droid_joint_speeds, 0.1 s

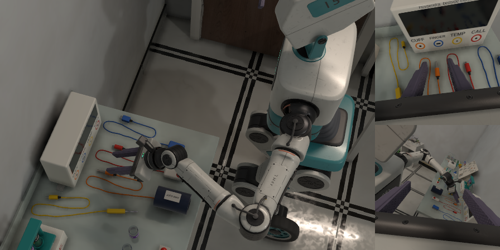R joints 81 31 -14 109 -58 88 -16, 308 -53 453, -8 94 -33, 95 17 26, 128. L joints 78 83 -82 114 -126 46 45, 574 412 88, 77 0 -64, 0 -100 0, 48. Torso joints 273. Base. Camera 191 1084 1779, 10 -45 -88, -96 -27 3

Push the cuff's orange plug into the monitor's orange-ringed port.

[0.00, 0.00, 0.00, 0.00, 0.00, 0.00, 0.00, 0.00, 0.00, 0.00, 0.00, -0.01, 0.00, -0.01, -0.01, 0.62, 0.000, 0.000, 0.000, 0.00]
